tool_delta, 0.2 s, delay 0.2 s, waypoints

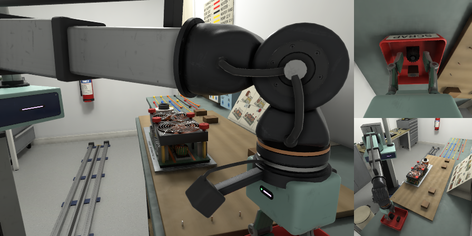R 108 238 217, 0 100 0, -34 0 94, 48. Base. Camera 276, -1 24 97, 100 3 0

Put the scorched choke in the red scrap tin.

R500500424500500500513 B500499500
